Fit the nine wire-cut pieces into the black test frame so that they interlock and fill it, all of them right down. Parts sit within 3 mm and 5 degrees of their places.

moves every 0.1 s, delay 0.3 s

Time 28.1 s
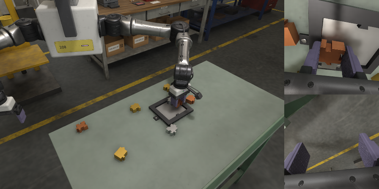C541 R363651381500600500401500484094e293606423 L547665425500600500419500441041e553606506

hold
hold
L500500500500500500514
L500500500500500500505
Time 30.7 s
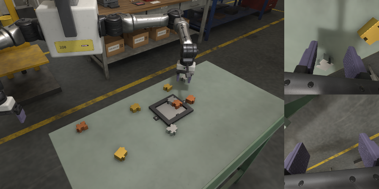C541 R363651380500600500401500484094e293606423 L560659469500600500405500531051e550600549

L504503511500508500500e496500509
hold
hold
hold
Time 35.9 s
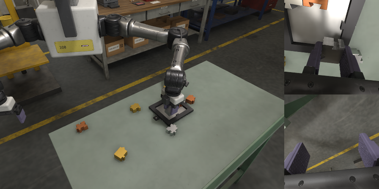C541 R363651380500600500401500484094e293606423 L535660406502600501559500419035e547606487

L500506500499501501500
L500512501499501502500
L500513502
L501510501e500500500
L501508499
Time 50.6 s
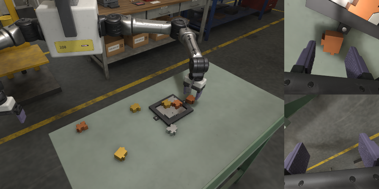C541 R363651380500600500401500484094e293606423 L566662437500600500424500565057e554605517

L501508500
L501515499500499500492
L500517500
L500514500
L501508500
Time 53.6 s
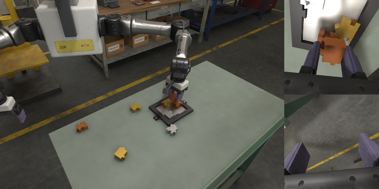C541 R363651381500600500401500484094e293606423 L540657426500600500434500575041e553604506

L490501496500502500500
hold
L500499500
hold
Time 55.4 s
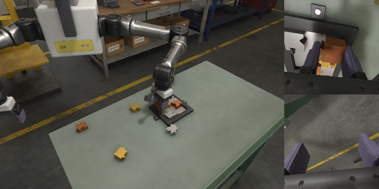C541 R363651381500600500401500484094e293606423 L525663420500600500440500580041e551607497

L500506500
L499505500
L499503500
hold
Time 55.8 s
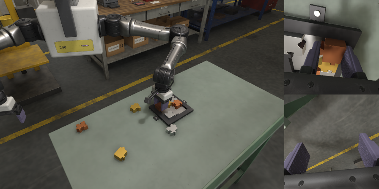C541 R363651381500600500401500484094e293606423 L525666420500600500440500580041e550607496

hold
hold
L499500500500500500514
L499500500500500500505
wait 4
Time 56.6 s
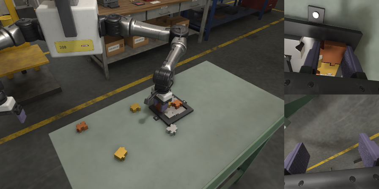C541 R363651380500600500401500484094e293606423 L525668420500600500440500580041e550608496

L501500500
hold
hold
hold
L500493500
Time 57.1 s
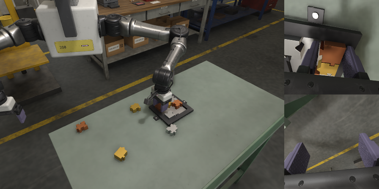C541 R363651381500600500401500484094e293606423 L524668420500600500440500580046e550608496

L500486500
L499484498
L496486494500501500518
L489490485500507500500
L482494475500514500500
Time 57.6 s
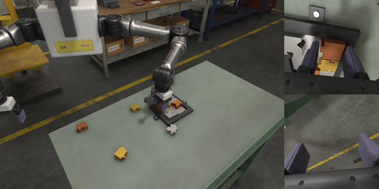C541 R363651381500600500401500484094e293606423 L524665420500600500440500580046e551607496

L474495462500521500500
L468495453500526500500
L464496449500528500500e473499447
L464498449500528500500e469499449
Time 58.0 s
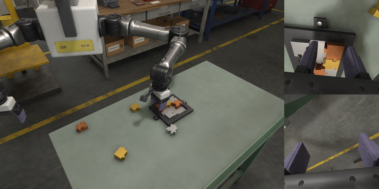C541 R363651381500600500401500484094e293606423 L521661416500600500446500584050e549607490

L464499448499529500500e464501449
L464502448499529500500e460501451
L464503449499528500500
L464504449499528500500
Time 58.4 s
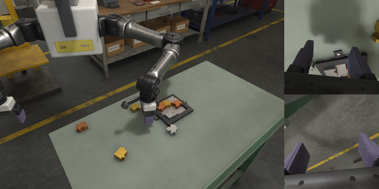C541 R363651380500600500401500484094e293606423 L506659393500600501487499599064e537607468

L467506453500527500500
L471507459500524499500
L479506469499517499500
L486504479499511500500
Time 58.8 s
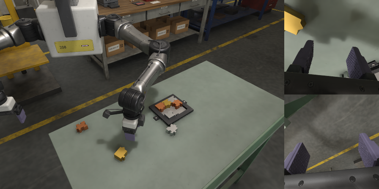C541 R363651381500600500401500484094e293606423 L490660371499600500529500596064e518608447

L494503489499506500500
hold
hold
hold
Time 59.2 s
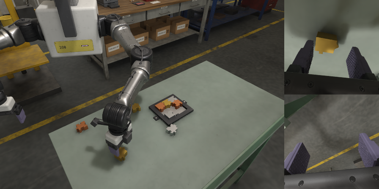C541 R363651380500600500401500484094e293606423 L480662357500600501554500584064e499609436

hold
L501507499
L501515498500499500492
L501518499
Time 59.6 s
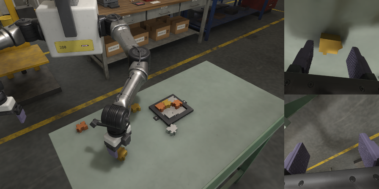C541 R363651381500600500401500484094e293606423 L480662356500600500556500583064e498610435

L500514500
L500508500
hold
hold
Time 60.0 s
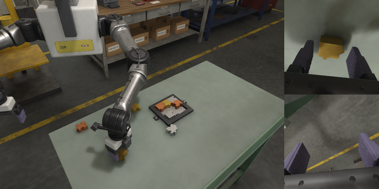C541 R363651381500600500401500484094e293606423 L480667355500600500555500584064e497612435

L500500500500500500460
L500500500500500500460
L500500500500500500460
L500500500500500500490
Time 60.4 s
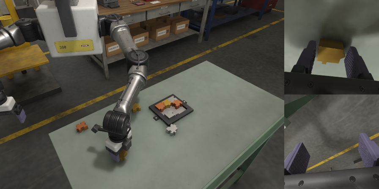C541 R363651380500600500401500484094e293606423 L480669355500600500555500584056e496613435

L500499500500500500490
L500494500500500500490
L500486500
L500477499
L501473499e504484500
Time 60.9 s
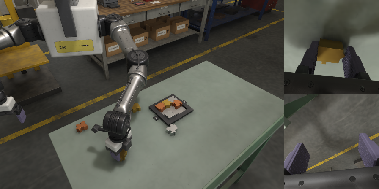C541 R363651380500600500401500484094e293606423 L480669355500600500555500584048e496613435

L501481500e503486499
Le501495499
hold
hold
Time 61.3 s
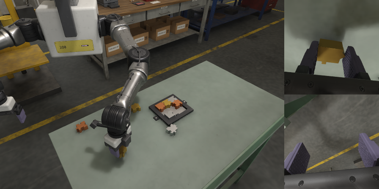C541 R363651381500600500401500484094e293606423 L480661355500600500555500584048e498609435

hold
hold
hold
hold
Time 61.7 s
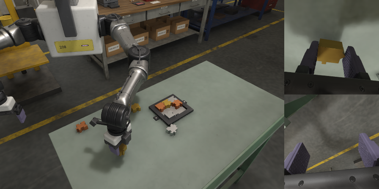C541 R363651381500600500401500484094e293606423 L480660356500600500555500584048e498608435

L508498506500492500500
L517496514500482500500
L527495522500472500500
L532495527500465500500e541495524
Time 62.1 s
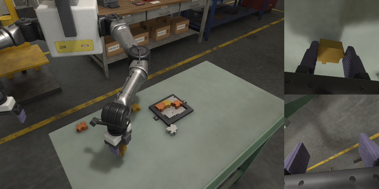C541 R363651381500600500401500484094e293606423 L480660356500600500554500584048e498608435

L534495530500462500500
L534495530500461500500
L535496529500461500500
L535497529500461500500
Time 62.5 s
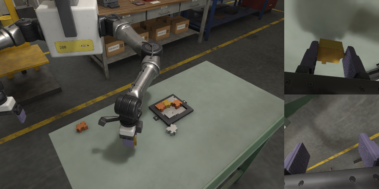C541 R363651381500600500401500484094e293607423 L492658366500600500512500599048e512607443

L535497530500462501500e530498531
L534497530501462501500e527496531
L534499529501462500500e524497530
L534500529500461500500e523499532
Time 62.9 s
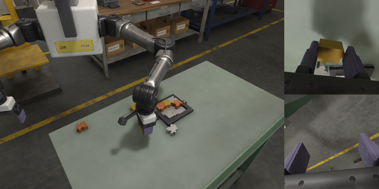C541 R363651381500600500401500484094e293607423 L507657378501600499456501590048e527607456

L534499529500461500500e521499532
L534499529500462500500e519499532
L535501529500462500500e517500532
L535501529500462500500e515500531
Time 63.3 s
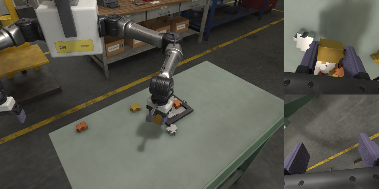C541 R363651381500600500401500484094e293607423 L521657391500600500414500551048e538606469

L535502530500462500500e514498531
L533503529500462500500
L531503527500465500500
L528502523500469500500
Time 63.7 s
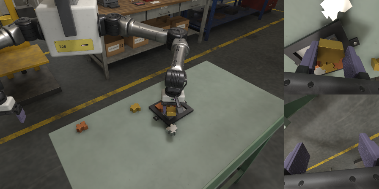C541 R363651381500600500401500484094e293606423 L536657404500600500400500496048e546606483

L521502518501477500500
L514501512501484500500
L507500505500492500500
hold
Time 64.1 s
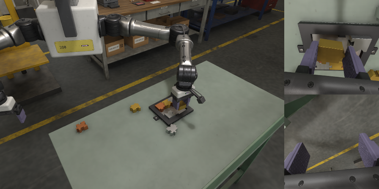C541 R363651381500600500401500484094e293606423 L549659415500600500414500449048e550606496

hold
hold
L500502500
L500505500
L500505500
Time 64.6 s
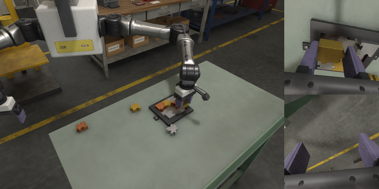C541 R363651381500600500401500484094e293606423 L552660418500600500420500440048e551606499

L500504500
hold
hold
hold
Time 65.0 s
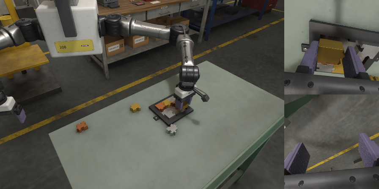C541 R363651381500600500401500484094e293606423 L551662418500600500420500440048e551606499

L500502500
L500506500
L500506500
L500505500
L501505500
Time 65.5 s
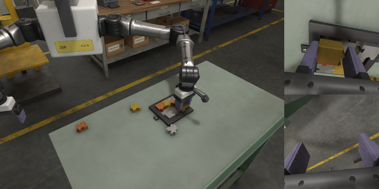C541 R363651381500600500401500484094e293606423 L551663418500600500420500440048e551607499

L501506500
L501505499
L501503499
L501501500
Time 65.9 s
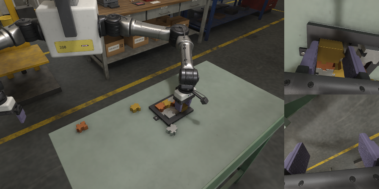C541 R363651381500600500401500484094e293606423 L552666418500600500420500440048e551608499

hold
hold
hold
hold
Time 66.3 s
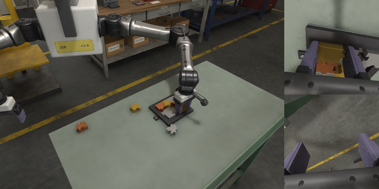C541 R363651381500600500401500484094e293606423 L552668418500600500420500440048e551608498

L501499500
hold
L502499500
hold
hold
L502500500500500500514
L502500500500500500505
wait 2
L501500500
hold
L499500500
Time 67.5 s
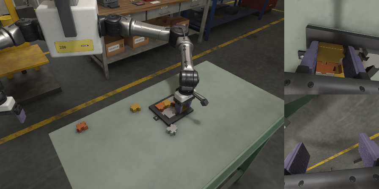C541 R363651381500600500401500484094e293606423 L552668418500600500420500440051e551608498

hold
hold
L500493500
L499486500
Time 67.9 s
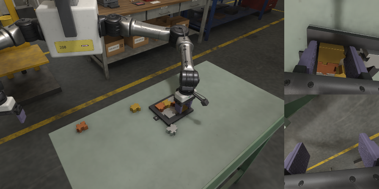C541 R363651380500600500401500484094e293606423 L552668418500600500420500440053e551608498

L498484499
L494487498500500500503
L482491496500505500500e499496495
L469495493500511500500e498497491
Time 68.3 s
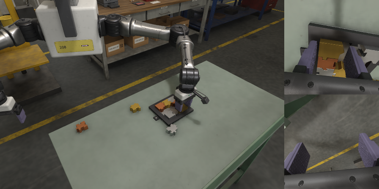C541 R363651381500600500401500484094e293606423 L552664418500600500420500440053e551607499

L453497489500517500500e496498484
L442497487500522500495e494500479
L438495485500524500500
L436497485500524500500
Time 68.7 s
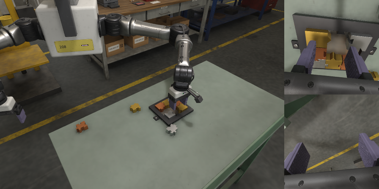C541 R363651380500600500401500484094e293606423 L542660415500600500414500449056e551606497

L436498485500523500500
L437499486500523501500
L437499486500524501500e480501462
L437500486500524500500e476499459
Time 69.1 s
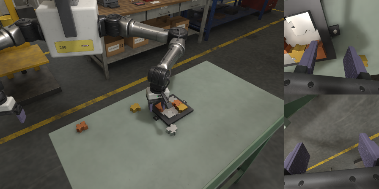C541 R363651380500600500401500484094e293607423 L515659409501600500402501482051e547606486

L437501485500524500500e473500459
L437501485500523500500
L437502485500523500500
L437504485500524500500
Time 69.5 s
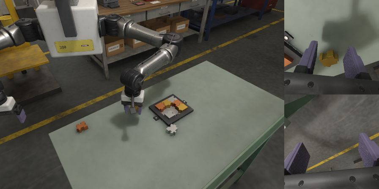C541 R363651380500600500401500484094e293606423 L488659403501600500402501518051e539607470

L437504486500524501500e458503462
L438504486500523501500e455501464
L442504487500521500500
L449504489500519500500
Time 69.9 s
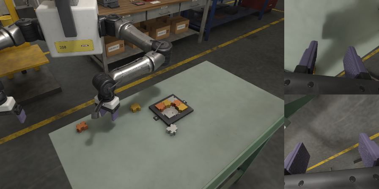C541 R363651380500600500401500484094e293606423 L461660396501600500414501551051e524609452

L461503492500515500500
L474502494500510500500
L488501497
hold
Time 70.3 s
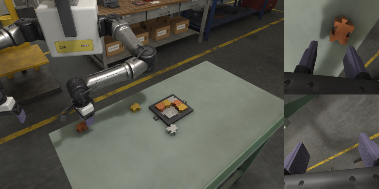C541 R363651380500600500401500484094e293606423 L437662391500600500433500575051e506610439

hold
L501508499
L500515498500500500492
L500517499
